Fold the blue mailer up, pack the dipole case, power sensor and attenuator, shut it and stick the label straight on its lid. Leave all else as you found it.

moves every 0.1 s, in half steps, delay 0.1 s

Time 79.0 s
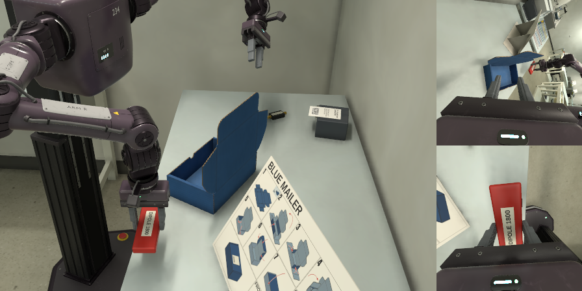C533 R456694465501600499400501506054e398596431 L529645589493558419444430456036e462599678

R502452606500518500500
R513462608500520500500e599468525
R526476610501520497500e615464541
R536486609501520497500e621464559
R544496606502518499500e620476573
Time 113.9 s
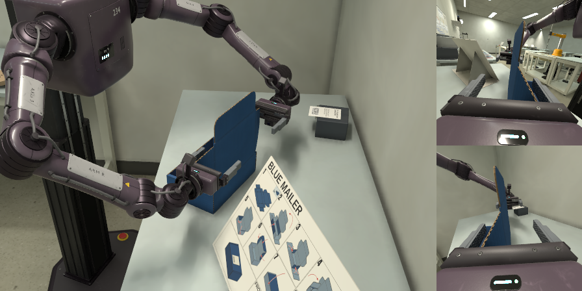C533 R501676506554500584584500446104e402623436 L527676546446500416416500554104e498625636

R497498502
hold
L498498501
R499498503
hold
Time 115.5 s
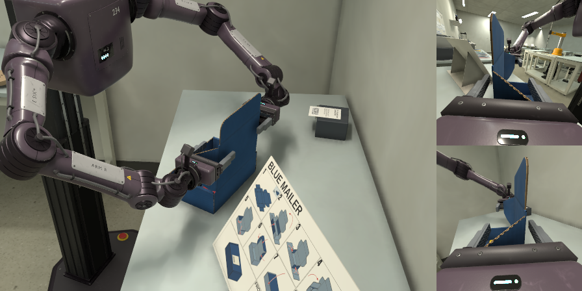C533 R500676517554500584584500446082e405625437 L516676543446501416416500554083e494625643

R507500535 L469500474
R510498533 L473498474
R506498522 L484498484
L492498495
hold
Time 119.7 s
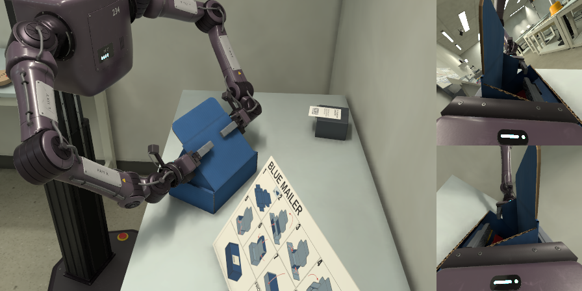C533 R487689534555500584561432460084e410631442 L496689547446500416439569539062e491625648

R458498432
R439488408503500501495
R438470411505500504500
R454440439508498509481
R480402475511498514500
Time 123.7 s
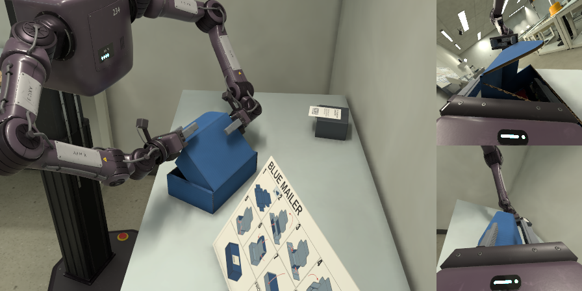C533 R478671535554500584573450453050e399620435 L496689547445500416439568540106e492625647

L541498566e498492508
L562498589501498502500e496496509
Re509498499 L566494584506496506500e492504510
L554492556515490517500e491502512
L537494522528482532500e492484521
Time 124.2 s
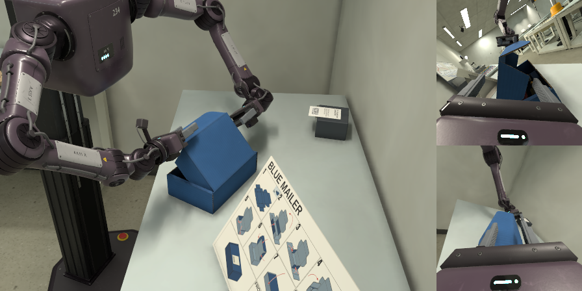C533 R478670536554500584573450453050e399620434 L511688566449502414433562541106e490623651

L526494501539476542500
L523492491543476544500
L523492488543476544500
L525492487542474543500
L525492487542474543500
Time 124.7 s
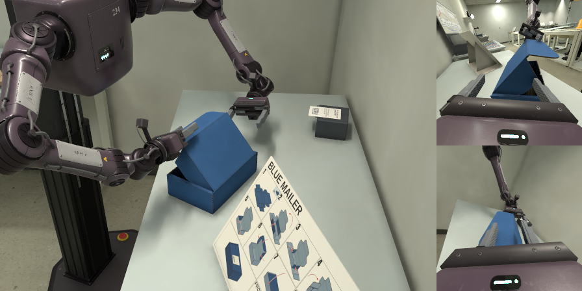C533 R478671536554500584573450453050e400620434 L519687564466519408408511537106e488613658

L522492487543476544500
L522494487541476546500
L522494489542476543500
L522492489542476543500
L521490488542474543500
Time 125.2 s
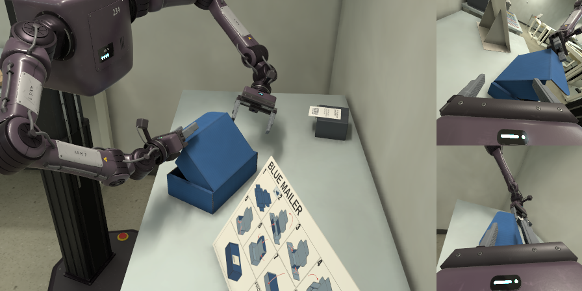C533 R478671536554500584573450453050e400620434 L526685561474543414409460508106e489607659

L519492489543474544503
L517492490543476544500
L517494490542476543500
L512494488542476543500
L507494489541476546504
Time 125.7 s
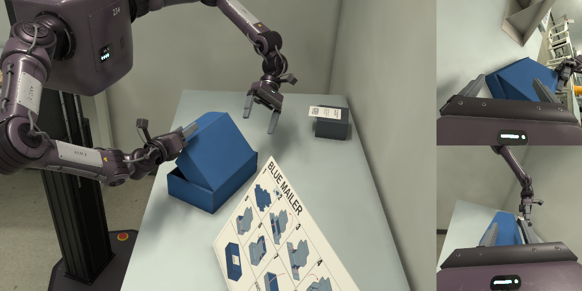C533 R478671536554500584573450453050e400620434 L531684558470564429436431465109e495602651

L506496487541476546500
L497504467544480527500e536480427
L485512435547488498500
L470522411548496479500
L458530402545500471500
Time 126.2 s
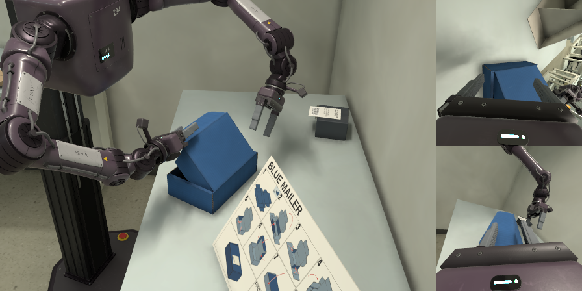C533 R478671536554500584573450453050e399620434 L529686545471585455454447429110e505598631

L452534403544500469500
L453532405544500472500
L462522427533500478500
L481508467
L495500496502500496500
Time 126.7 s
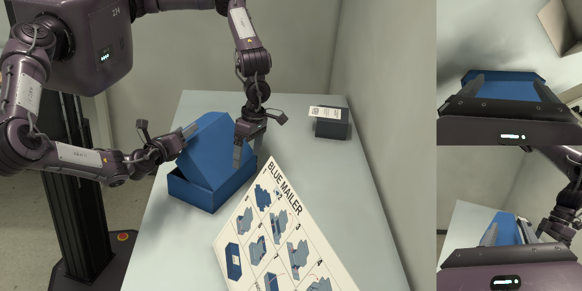C533 R478671535554500584573450453050e399620434 L519694524491599486447483417110e507596601

hold
hold
hold
L486528492
L475554485
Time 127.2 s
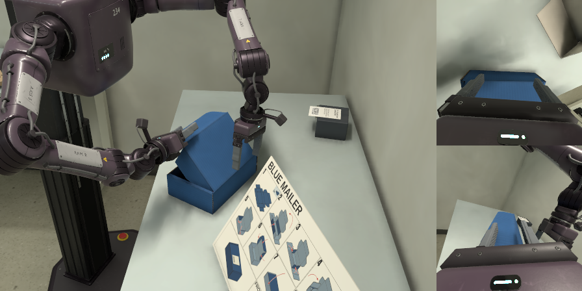C533 R478670535554500584573450453050e399620434 L518696523491599486446483417110e507597600

L475558489e496532474
L480550493e495524480
L484546500
R499502503 L486540504
R507516500500504500500 L492522502
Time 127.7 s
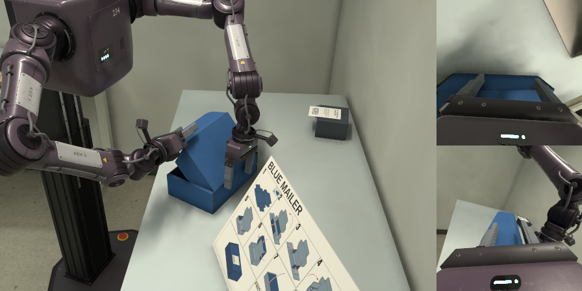C533 R478671535554500584573450453050e399620434 L513710521491599486446483417110e506605595

R515532498500506500500
R516542495
R513546495
R508546498
R503546501
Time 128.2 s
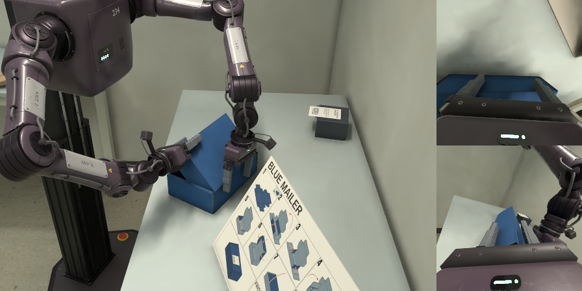C533 R481682534556500583572451451050e403627438 L513711521491599486446483417110e506605595

R497546502 L498498504
R491548505
R489546509
R487544510500502500500
R491532508509502511500
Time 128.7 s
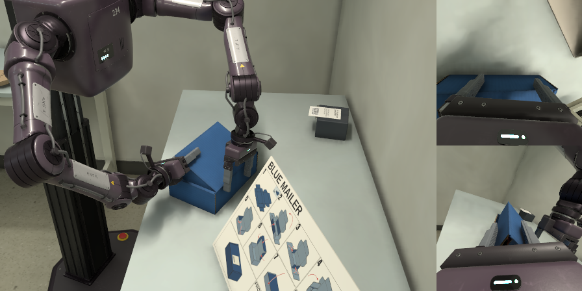C533 R478694536556500583572450451051e405634442 L513711521491599486446483417110e506605595

R495520503516502523500
R498514501519500528500
R497516502519500528500
R496516505519500528500
R496516505521500527500
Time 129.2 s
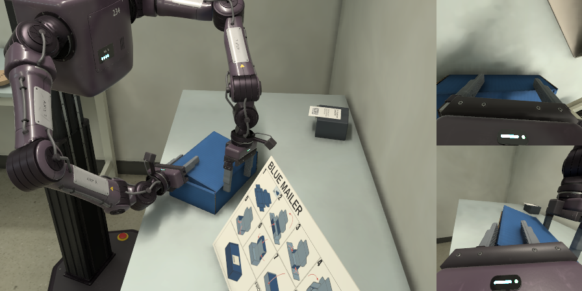C533 R478699536556500583581478445050e404638444 L513711521491599486446483417110e506605595

R496518505520500530500
R496518505519500528500
R497510502512500516500
R497506502
hold
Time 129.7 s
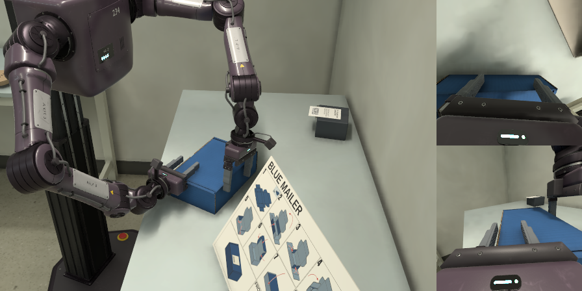C533 R478702536556500583583499444050e403641445 L513711521491599486446483417110e506605595

hold
R488458488501500502490e491468477 L505464497500500500485
R483414468503502505500e471432455 L510426494500500500470
R489404442505508516500 L509402495
R492422419505512532500 L502394499
R495432405506512538500 L500390500
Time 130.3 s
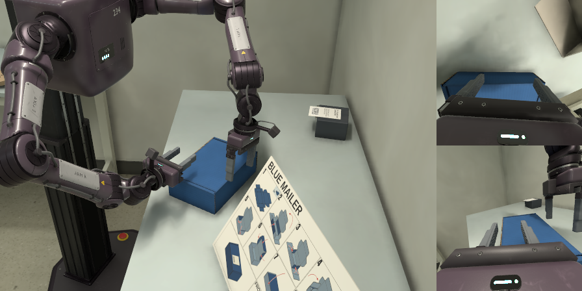C533 R475686526560505580580508440048e391623435 L515695520491599485446483417095e507595598

R497440402506514538500 L499398503
R497442402505514539500 L499432503
R497444402506514541500 L499470503
R497444402506514541500 L499492503
R497444402505514539500
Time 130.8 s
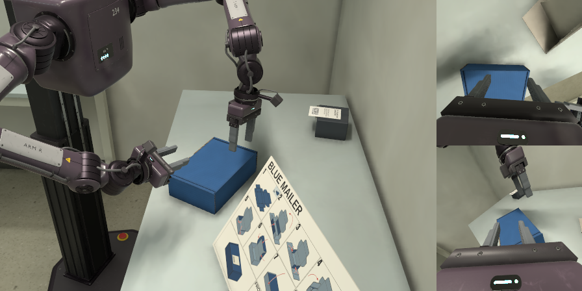C533 R474670498564525572561540432040e367603434 L515676520491599486446483417080e506587600

R496444403505514539500
R495444401506514541500
R495444401506514541500 L499498503
R495442401506514541500
R496444400507516543500
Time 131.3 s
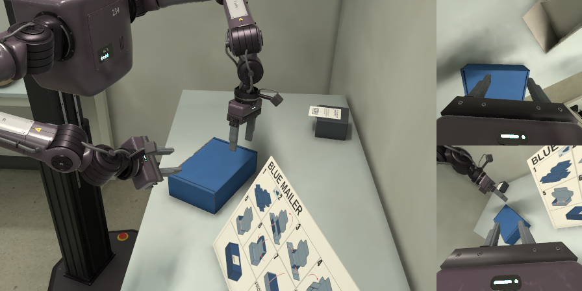C533 R473655470560546565531562428040e356597438 L515676520491599486446483417080e506587600

R496448407506514541500
R497462439504508526500
R500478472501502509500
R500490493499500503500
hold
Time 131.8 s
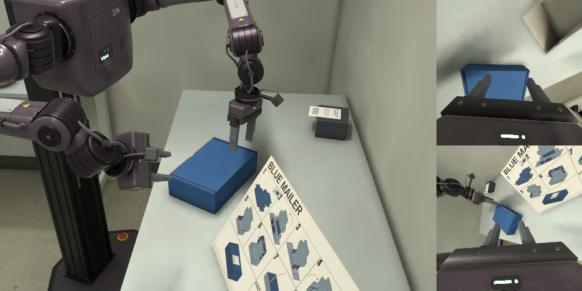C533 R472645451553557562508570429040e361597436 L515676520491599486446483417080e506587600

R500498504
hold
hold
hold
R499498505 L499498505
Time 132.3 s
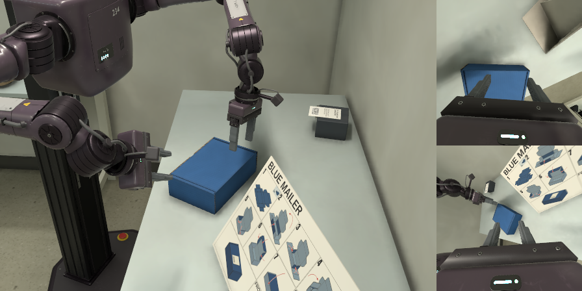C533 R472644451553558562507570429040e361597436 L515676520491599486446483417080e506587600

R500498507 L497498506
hold
hold
hold
B500501500
B495507502
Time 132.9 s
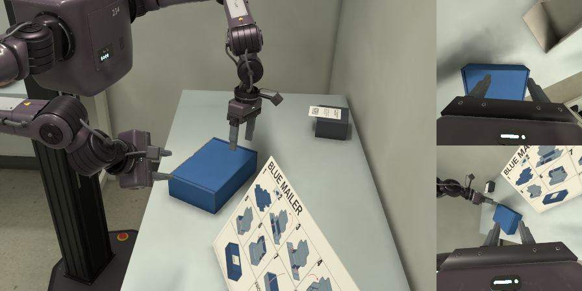C533 R472644452553558562507570429040e361597436 L515676520491599486446483417080e507587601

B487519505
B479532508
B474541510
R497492515497500499500 B472543511
B474540510
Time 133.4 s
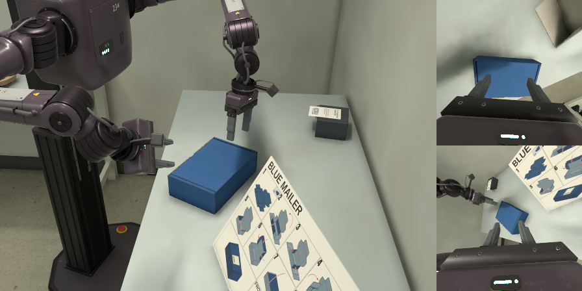C533 R472644472552558563509570429040e361597456 L513676542491599485449483416080e502587626

B480531508
B488518504
hold
hold
hold
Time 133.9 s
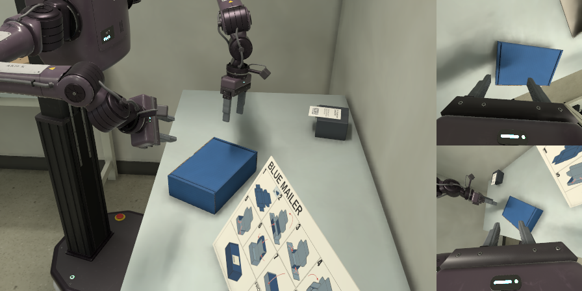C533 R471644487550558564511569429040e361597465 L511676557492599485450483415080e498587636

hold
hold
hold
hold
hold
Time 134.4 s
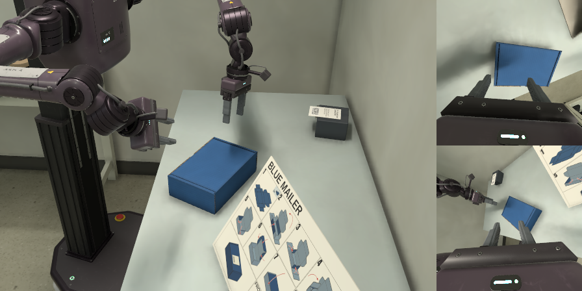C533 R471644487550558564511569429040e361597465 L511676557492599485450483415080e499587637

hold
hold
L531510545507518483489
L564520586513536468477
L575522598514542463500
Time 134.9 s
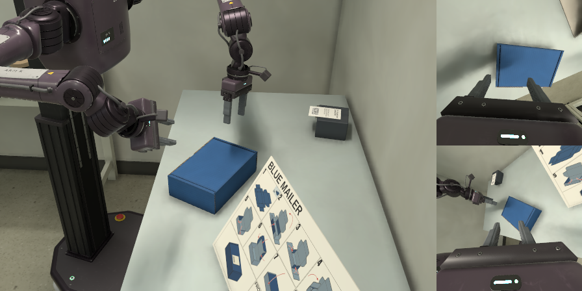C533 R471645486550558564511570429040e361597465 L516678563499599490441491420080e498585640

L574522597514542463466
L574522592516542462500
L575520589516542462469
L573520590516544462500e493510560
L573518590514542463487e491532577
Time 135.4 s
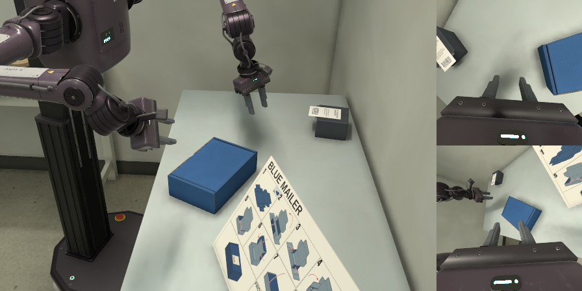C533 R471645486550558564511570429040e361597465 L537684588532595498417527451034e497583655

L573520590514542463500e483544591
L572520589515544460500e475546593
L571520587515544460500e465550596
L570518585515544460500e455552594
L570516585515544460500e454540579
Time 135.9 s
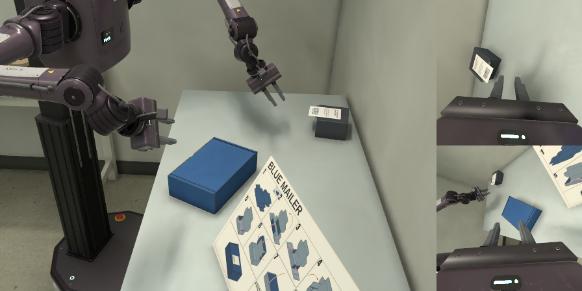C533 R471644486550558564511570429040e361598465 L558690612562578491421561493024e488596682

Re508500498 L565514579514542463500e463526554
L545506555509528475500
L521504527
L507500505
hold
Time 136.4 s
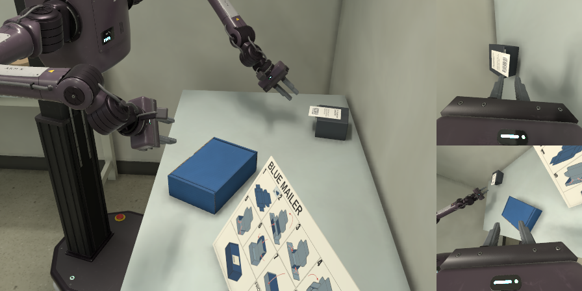C533 R471644487550558564511569429040e361597465 L570693627574565480438576517024e483599689

hold
hold
L514514488
L530534475499498498500
L535546477
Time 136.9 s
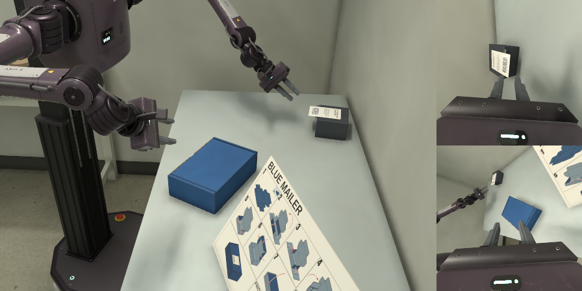C533 R471644487550558564511569429040e361597465 L572696625574564480438577516024e486601684

L534546487
L528530492
L520514496
L520504499
L521502498500500500497
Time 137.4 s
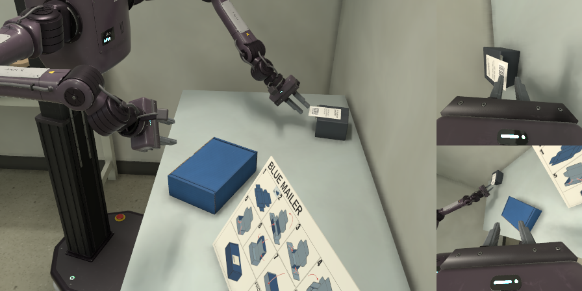C533 R471644486550558564511569429040e361597465 L581705621574564481438577516024e491607676

L520502496
L518500495
L516498496
L514496497500500500493
L511490499
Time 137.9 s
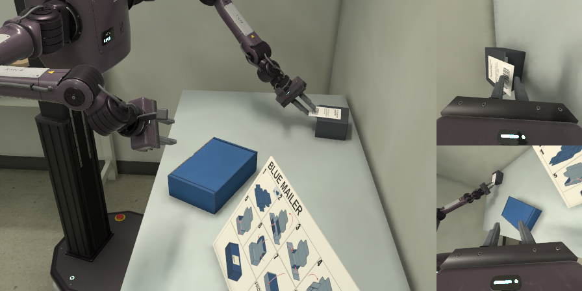C533 R471644486550558564511570429040e361597465 L587705620574564481438577516017e493608671

L512482501499498498497
L513480500
L511486499500500500500
L503490501
hold
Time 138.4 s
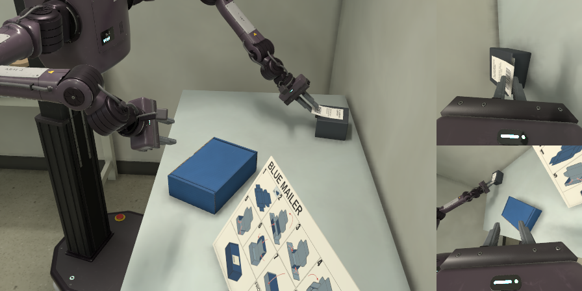C533 R472645486550558564511570429040e361597465 L589702619574564481437576516014e493607671

hold
L496498502500500500486
hold
hold
L498498501
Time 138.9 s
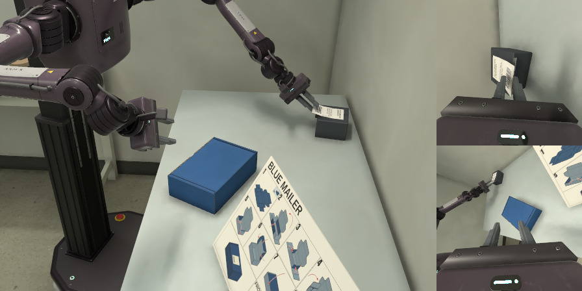C533 R471644486550558564511570429040e361597465 L589701620574564481437576516014e493607671

hold
hold
hold
hold
L493480504
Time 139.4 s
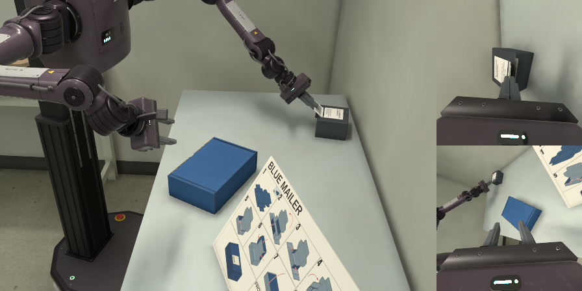C533 R471644486550558564511570429040e361597465 L590701619575564481438577516000e493606671

L493458504
L493438504
L496426502
L497422499
L492422498
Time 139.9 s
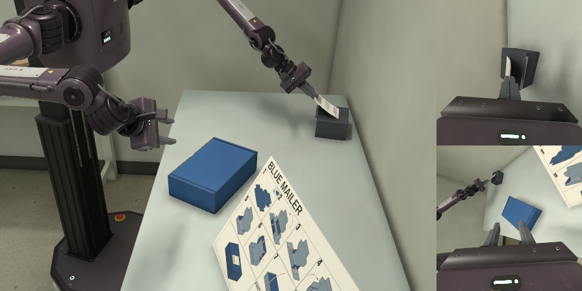C533 R471644486550558564511570429040e361597465 L588686620574564481438577516000e490598678

L461430491500504500500
L424444481500506500500e471468540
L399460477500506500500
L390470472500508500500
L387476467500508500500
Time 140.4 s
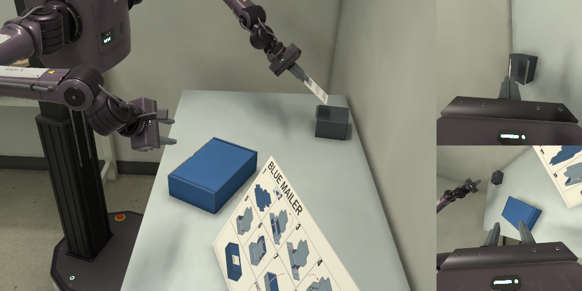C533 R471644486550558564511570429040e361598465 L571671615573564478438577518000e482591690

L389480462500508500500
L393486453500508500500
L396490444500508500500
L400494435500510500500
L403498429500508500500e538486453
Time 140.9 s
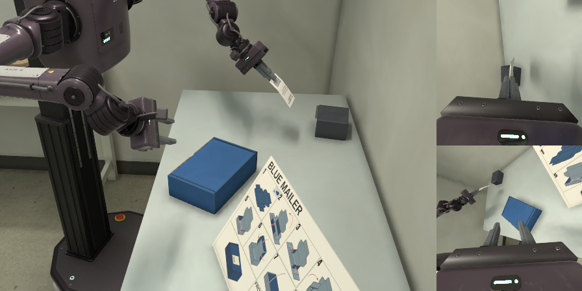C533 R471644486550558564511570429040e361598465 L541666602572564472440577523000e480591692

L406500425500508500500e552482432
L409500424500508500500
L414504419501508502500
L418508414500508500500
L427514410500508500500
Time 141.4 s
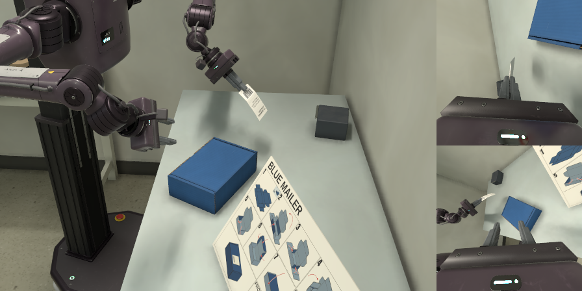C533 R471644486550558564511570429040e361598465 L517667580569564466443577529000e495590666

L434520406500508500500
L441526402498508501500
L446528399498508501500
L449528400500508500500
L450526406500508500500
